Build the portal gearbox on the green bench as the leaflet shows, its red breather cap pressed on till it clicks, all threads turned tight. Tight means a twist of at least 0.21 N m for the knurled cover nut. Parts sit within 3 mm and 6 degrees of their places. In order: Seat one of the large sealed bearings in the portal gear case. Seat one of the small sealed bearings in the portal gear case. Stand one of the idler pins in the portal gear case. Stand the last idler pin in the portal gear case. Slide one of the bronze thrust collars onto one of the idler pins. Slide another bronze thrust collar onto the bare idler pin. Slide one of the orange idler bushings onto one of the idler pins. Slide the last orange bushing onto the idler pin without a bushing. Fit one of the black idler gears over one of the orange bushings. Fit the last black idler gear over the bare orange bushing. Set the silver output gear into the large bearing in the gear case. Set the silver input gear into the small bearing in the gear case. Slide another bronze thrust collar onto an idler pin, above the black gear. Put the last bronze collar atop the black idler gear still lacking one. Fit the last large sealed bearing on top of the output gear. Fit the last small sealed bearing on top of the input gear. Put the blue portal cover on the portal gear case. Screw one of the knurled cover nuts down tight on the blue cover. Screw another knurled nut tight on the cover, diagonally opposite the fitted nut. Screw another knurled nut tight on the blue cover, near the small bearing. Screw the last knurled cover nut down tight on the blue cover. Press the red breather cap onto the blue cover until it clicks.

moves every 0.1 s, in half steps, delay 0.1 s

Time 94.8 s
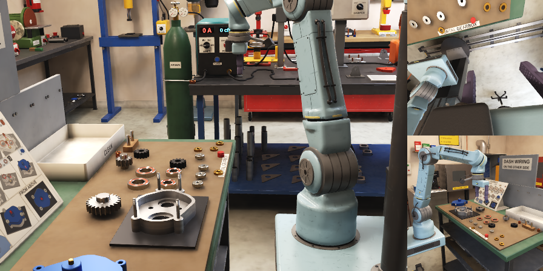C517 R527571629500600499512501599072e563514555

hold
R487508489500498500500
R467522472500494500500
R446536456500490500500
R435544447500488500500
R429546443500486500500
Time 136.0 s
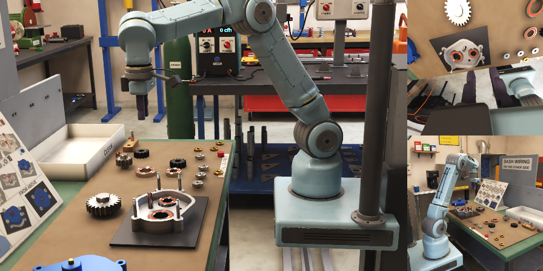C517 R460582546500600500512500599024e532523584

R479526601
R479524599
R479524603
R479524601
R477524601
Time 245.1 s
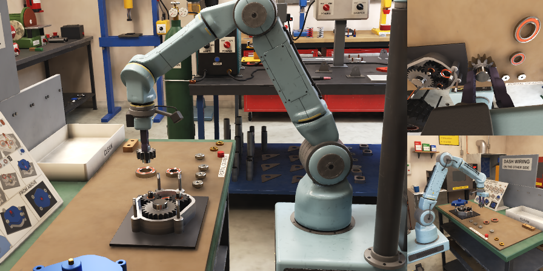C517 R462607556499600500496500600023e535517545

R546480410500492498500
R546484410500490500500
R542494418500492500500
R529522441
R514550467
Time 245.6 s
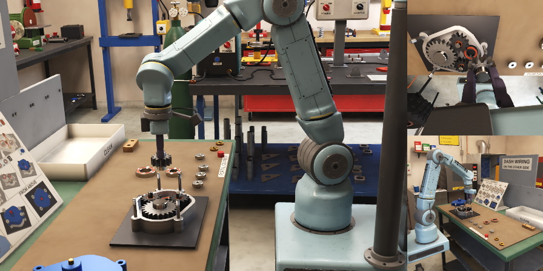C517 R474605533500600500488500599023e545514540

R505560488
R502550498
R500534500
R500518500
hold
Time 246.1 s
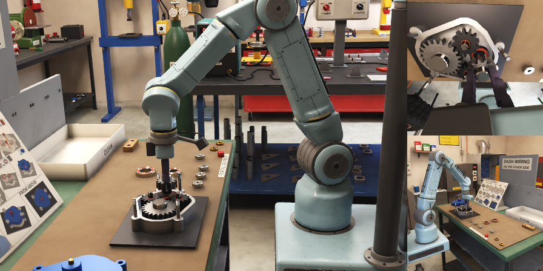C517 R475618530500600500489500599023e538517539

hold
hold
R500498500
R500500500
R500504500500502500500
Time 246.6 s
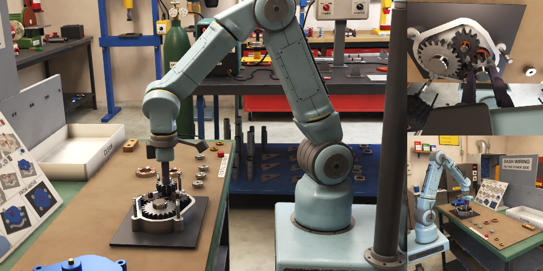C517 R475619530500600500488500599023e538517539

R500506502
R500508502
R500508500
R500508500
R500506500
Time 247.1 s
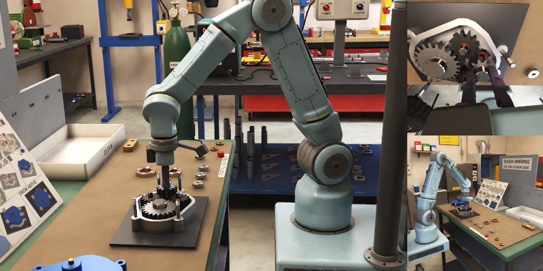C517 R475622530500600500489500599023e536517538

R500506500
R500506500e496502490
R500508500e496504490
R500508500
R500506500
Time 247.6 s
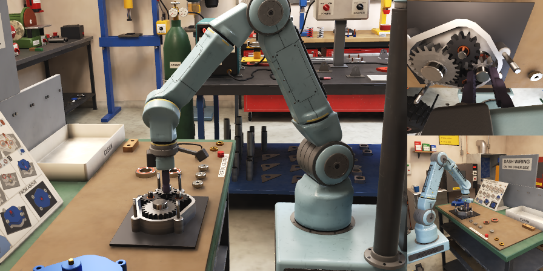C517 R475625530500600500489500599023e535518537

R502506500
R502506500
R500496500
hold
hold
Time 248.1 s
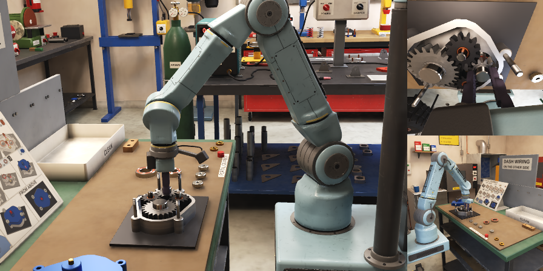C517 R475626530500600500489500599023e534519537

hold
hold
hold
R502500500500500500510
R502500500500500500506
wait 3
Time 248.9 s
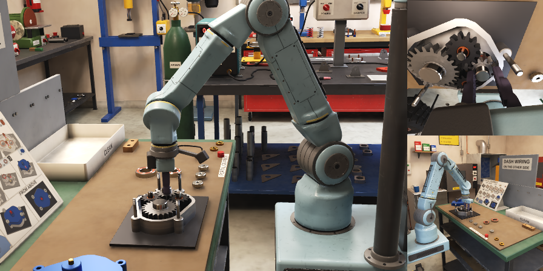C517 R475626530500600500489500599030e534518537

hold
R500492498
R500480498
R500456498
R500436500
R502426500
R500424500
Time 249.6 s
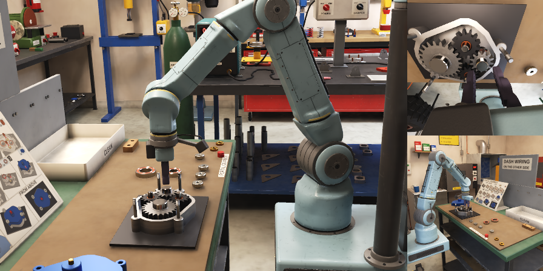C517 R475615530500600500489500599030e542515539

R500424500
R500426500
R500426500
R500424500
R502426502
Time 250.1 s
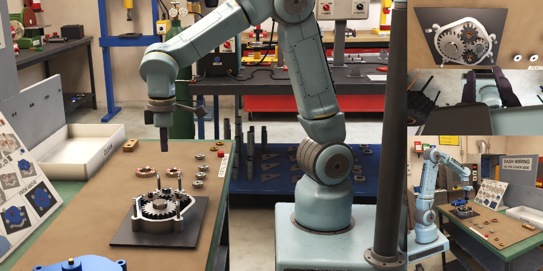C517 R475594530500600500489500599030e551512541

R502430508
R507442530
R515464553500500500511
R520498575500502500500
R524526593
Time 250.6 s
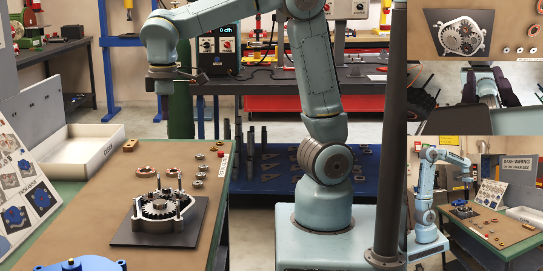C517 R477579538500600500489500599034e558511544

R525540599500502500500
R527542601
R527540599502504500500
R527540599
R527540597500502500500
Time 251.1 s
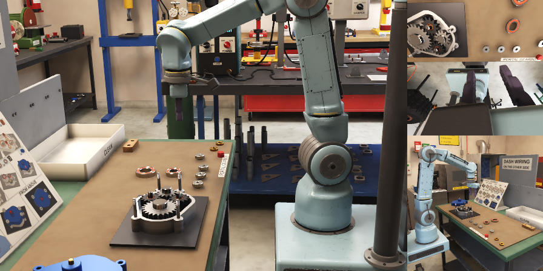C517 R484590565500600500492500600041e559511549

R527542601500504500500
R525542601
R525540597502502500500
R527540597
R527540599500504500500
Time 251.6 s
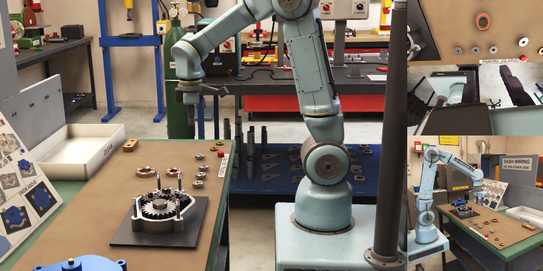C517 R492601592500600500494500600041e552512554

R527542599
R527542599502504500500
R525540597
R525540599500502500500
R527540601500502500500
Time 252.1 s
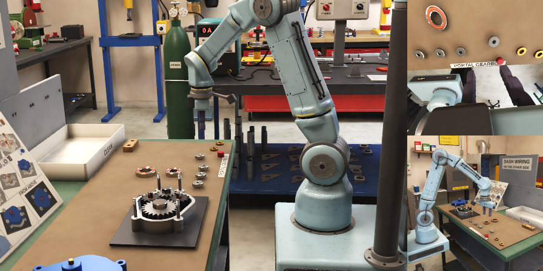C517 R499612619500600500497500600041e540518567

R527540599502504500500
R526542593e463534560
R522542581500502500500
R512546549
R505552524
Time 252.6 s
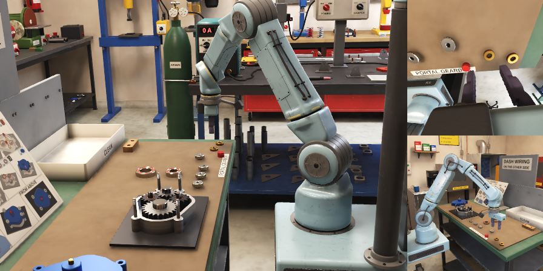C517 R505624643500600500499500600041e531527583

R500538504
R500520500
R500508498
hold
hold
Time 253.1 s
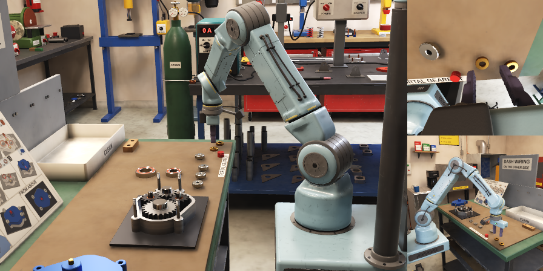C517 R506631645500600500499500600041e529529585

hold
R500518498
R502534496
R502536498
R502528502
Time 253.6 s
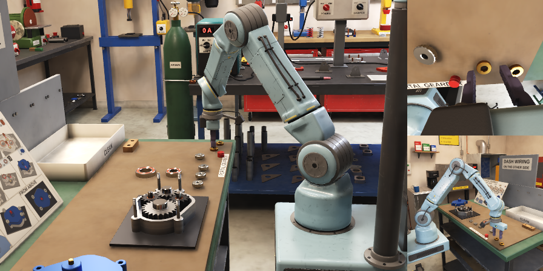C517 R506637644500600500499500600041e528531587

R502518504
R500510504
hold
hold
R500500500500500500460
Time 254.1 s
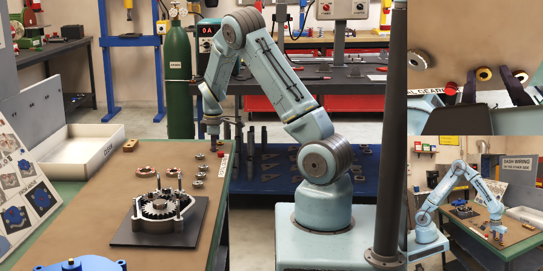C517 R506639645500600500499500600041e527532589

hold
hold
hold
hold
hold
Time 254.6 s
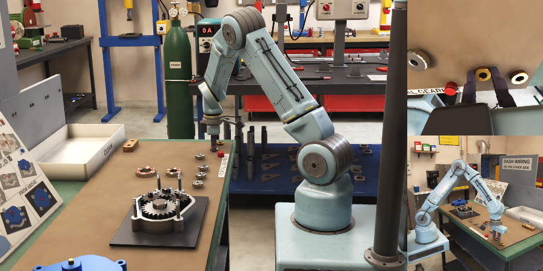C517 R506639645500600500499500600025e527532589

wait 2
R500472496
R498446490
R493440476
R486450461500500500500
R477462435500502500500
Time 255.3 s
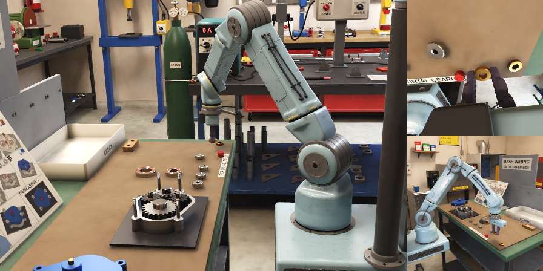C517 R504628640500600500500500600025e531526581

R472476417
R468484407500502500500
R468488405500504500500
R465488402
R465488402498502500500e509484443
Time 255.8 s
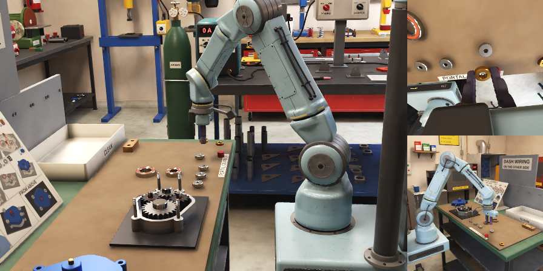C517 R496623615500600501502499600025e535519565

R467488403498504500500
R465488404
R465488402500502500500
R467488401500504500500
R467488401
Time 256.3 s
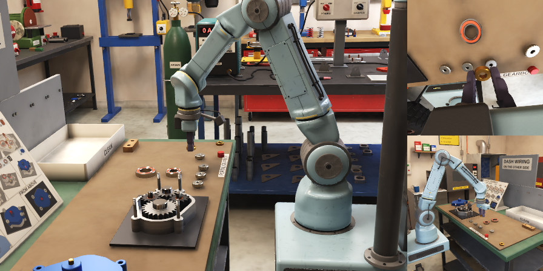C517 R487620588500600501506499600025e539516552

R465488402498502500500
R465488404498504500500
R465488404500504500500
R465488402500504500500
R465488402
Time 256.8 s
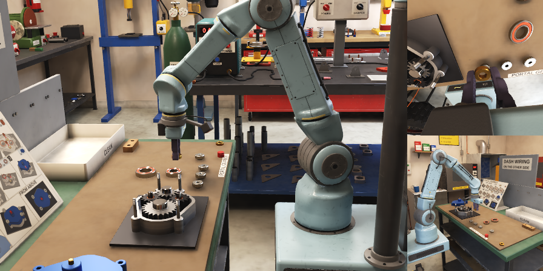C517 R477616561500600501509499600025e540516543

R467488403498502500500
R467488399498502500500
R465488400500504500500
R465490404
R470498411500502500500
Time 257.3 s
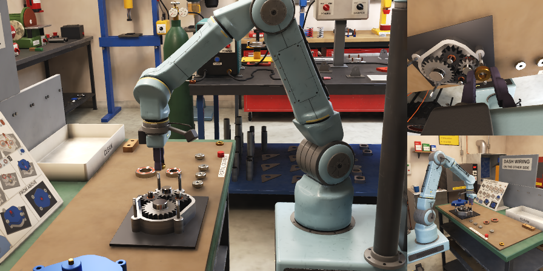C517 R468613534500600501512499599025e537518534

R474508425498502500500e480516461
R484526455
R495540484
R500534500
R500520500
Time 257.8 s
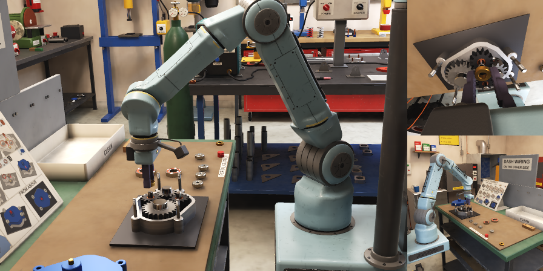C517 R464620524500600500513500599025e531521527

hold
R500502502
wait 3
R500500500
R500502498
R500506498
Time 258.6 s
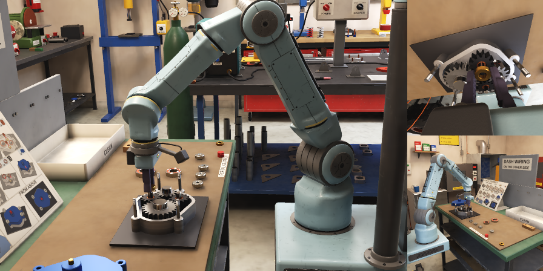C517 R464621524500600500513500599025e531522527

R500510500
R500510502
R500510500
R500510500
R500510500
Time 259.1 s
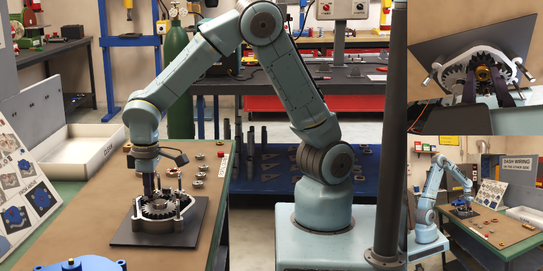C517 R464624524500600500513500599025e529523527

R500510500
R500512500
R500510500
R500508500
R500506498
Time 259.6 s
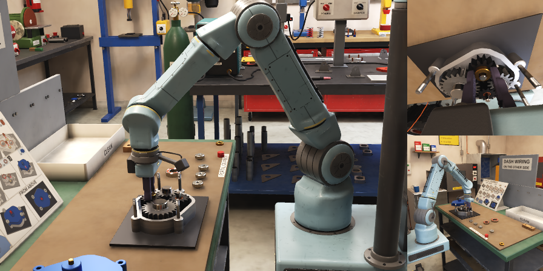C517 R464626524500600500513500599025e528523526

hold
R500500500
hold
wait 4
R500500500500500500510
R500500498500500500507
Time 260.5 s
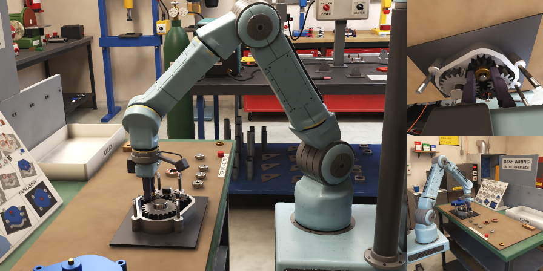C517 R464626524500600500513500599026e528523526

hold
R500500500
hold
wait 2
R500492498
R500480496
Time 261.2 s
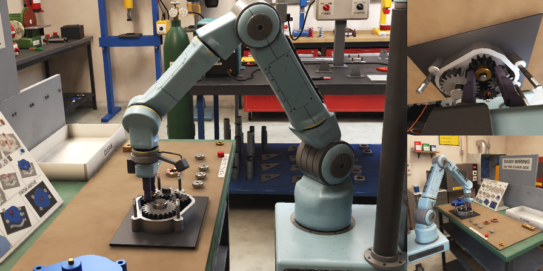C517 R464626524500600500513500599032e528523526

R500456498
R500436500
R500426502
R500426500
R500426500
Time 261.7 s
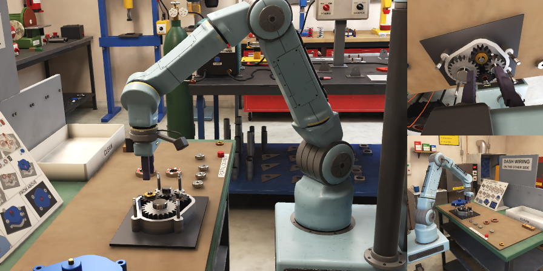C517 R464609523500600500513500599032e536519529

R500424500
R500424500
R500424500
R502424500
R502426506
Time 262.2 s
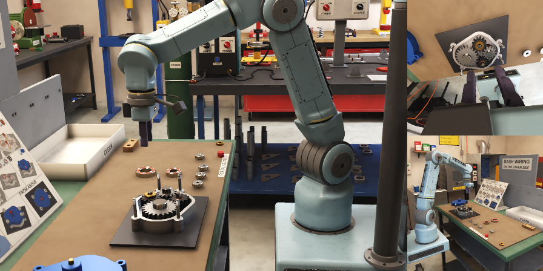C517 R464588523500600500513500599032e543516533

R507440524
R514454547500500500508
R525488573
R532518591
R533532597
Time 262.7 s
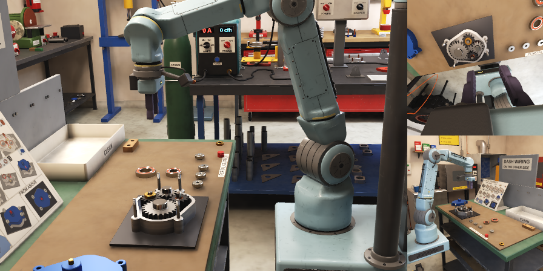C517 R470580538500600500512500599040e550513539

R533534599
R535534600
R535536600
R535536598502500500500
R533534597
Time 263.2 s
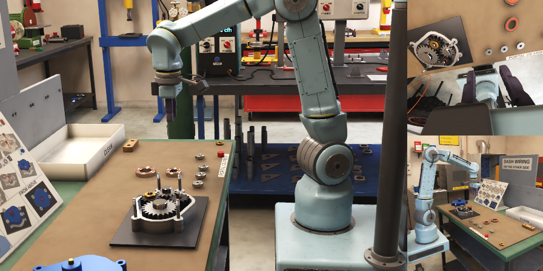C517 R479590565500600500512500599040e554512546

R533534599
R535536600
R535534596
R535534598
R533534601e465510518
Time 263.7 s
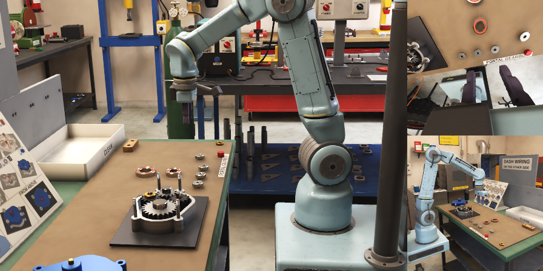C517 R488599592500600500512500599040e550513551

R533534599
R533534597
R535534598
R535534598
R533534599
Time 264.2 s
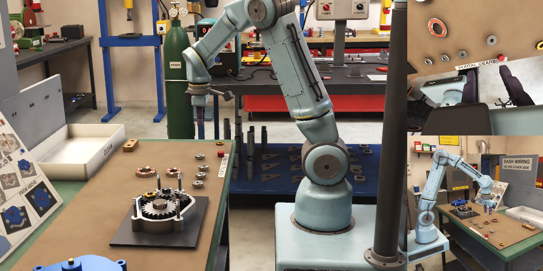C517 R498609619500600500512500599040e538518561

R535536598
R533534597
R535534598
R533534597
R530534591
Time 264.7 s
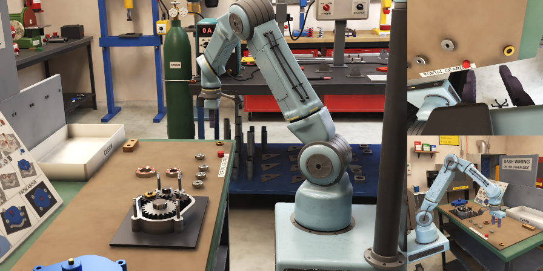C517 R507619646500600500512500599040e530526580

R528538583
R519546553
R507550522502500500500e481526527
R500536504
R500522500
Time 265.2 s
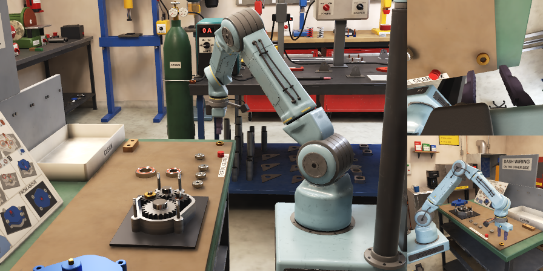C517 R511630659500600500512500599040e526534591

R500508500
hold
hold
hold
R500518500
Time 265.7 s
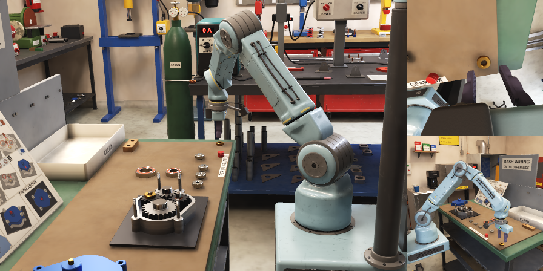C517 R511631659500600500513500599040e525535592

R500534502
R500536504
R502528502
R502516502
R500510504
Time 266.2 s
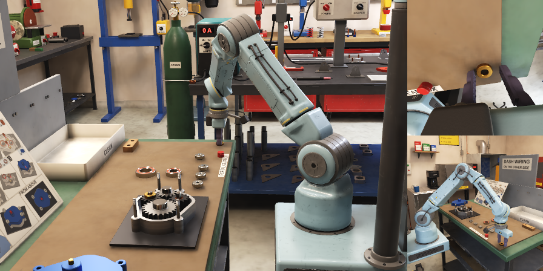C517 R511639659500600500513500599040e524538595

hold
hold
R500498500500500500460
R500500500
hold
hold
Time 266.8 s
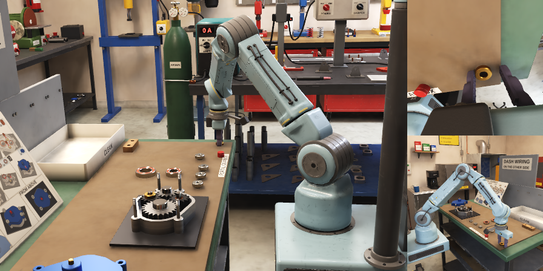C517 R511639660500600500513500599040e523538595

hold
hold
hold
hold
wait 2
R500472496
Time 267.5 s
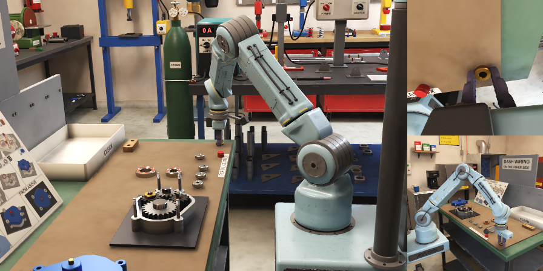C517 R511639660500600500513500599025e524538595

R498446490
R495438474
R492450458
R487464435
R482478417e507466434
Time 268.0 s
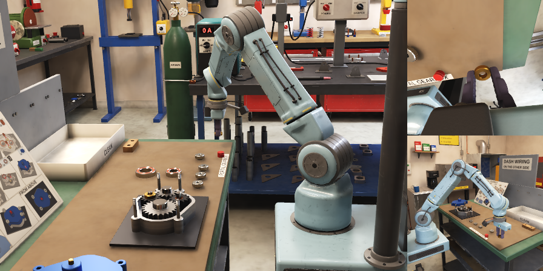C517 R510627652500600501513499599025e528529584

R480486405
R477488399
R479488397
R477490397
R477490399
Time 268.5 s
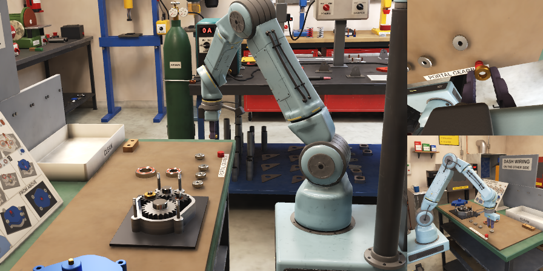C517 R504623626500600501513499599025e533521566

R479490399
R479490399
R479490399
R477490397
R477488399
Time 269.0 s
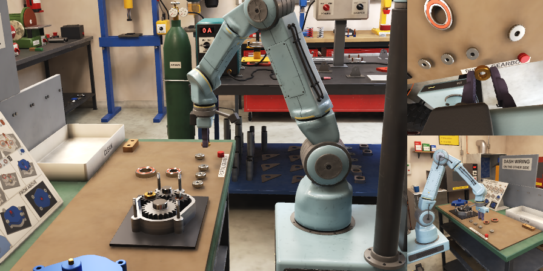C517 R498620597500600501513499599025e543515552

R479488399498500500500
R479490397
R479490399e519494469
R477488397
R479490399
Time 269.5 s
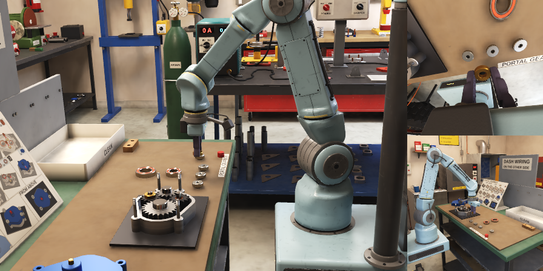C517 R492617569500600501513499599025e550513544

R477490399
R477488397
R479488397
R479490397
R479492399
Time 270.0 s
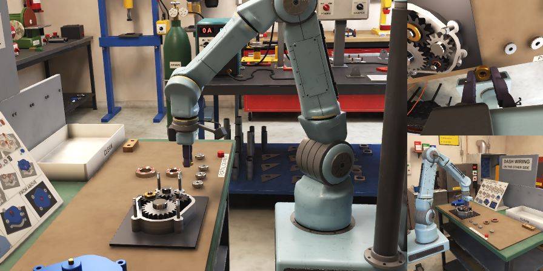C517 R487614542500600501513499599025e551513537

R480496407
R484504417498500500500
R490524450
R495540480
R498534498
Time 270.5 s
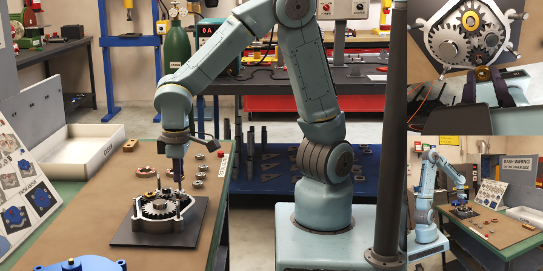C517 R482617521500600500513500599025e545515529

R500518500
R502508500
R500504500
hold
hold
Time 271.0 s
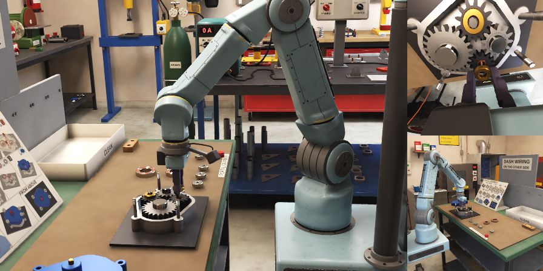C517 R482621521500600500513500599025e544516528

hold
R500500502
R500502502
R500506500
R500510500
R500510500
R500510500
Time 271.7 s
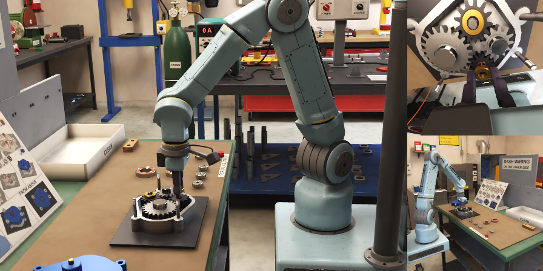C517 R482622522500600500513500599025e543516528

R500510500
R500510500
R500510500
R500510500
R500510500
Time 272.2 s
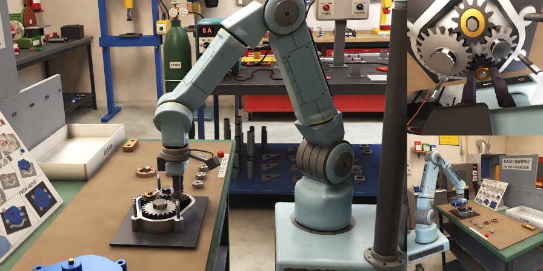C517 R482625522500600500513500599025e541517527

R500510500e496504490
hold
R500500500
hold
hold
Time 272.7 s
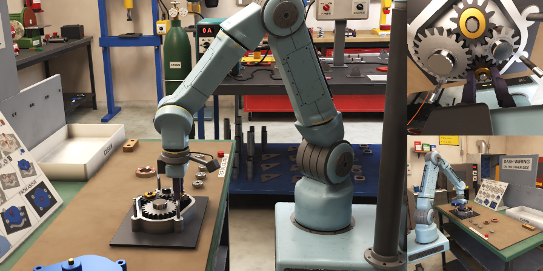C517 R482626522500600500513500599025e541518526

hold
hold
hold
R500500500500500500510
R500500500500500500507
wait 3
